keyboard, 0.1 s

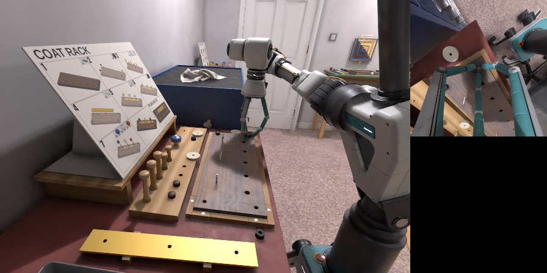R 173 329 740, 0 100 0, 36 0 -93, 18, tips 0 -15 199, 14 8 199, -13 7 199. Base. Camera 362, 1 42 91, 100 -3 0

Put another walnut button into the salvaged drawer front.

> z4 thumb 0 -2 0 middle -1 1 0
